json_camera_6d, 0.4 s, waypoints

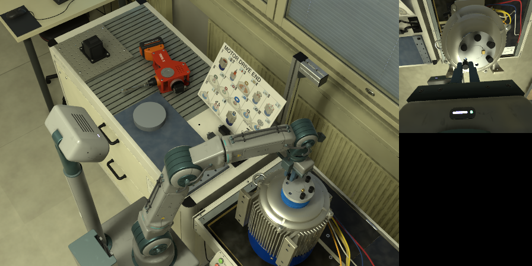R 291 135 1569, -1 59 80, 61 64 -46, 14. Base. Camera 1798, 2 -59 -81
{"arm": {"position": [0.291, 0.135, 1.569], "rotation": [0.790, -0.486, 0.373, 0.613, 0.641, -0.463], "gripper": 0.014}, "base": [0.000, 0.000, 0.000]}

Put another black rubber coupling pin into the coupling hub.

{"arm": {"position": [0.291, 0.141, 1.578], "rotation": [0.784, -0.496, 0.373, 0.621, 0.638, -0.455], "gripper": 0.000}, "base": [0.000, 0.000, 0.000]}
